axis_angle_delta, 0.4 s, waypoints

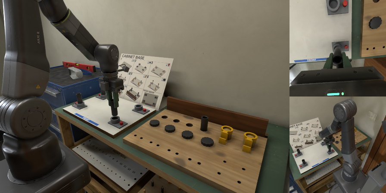R 405 17 117, 0 0 -100, 1 -100 0, 27. Base. Camera -50 -575 443, 69 61 -37, 65 -76 -4

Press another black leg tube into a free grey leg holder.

position: 0.0 0.0 -1.0; gripper: 0.0
base: 0.0 0.0 0.0
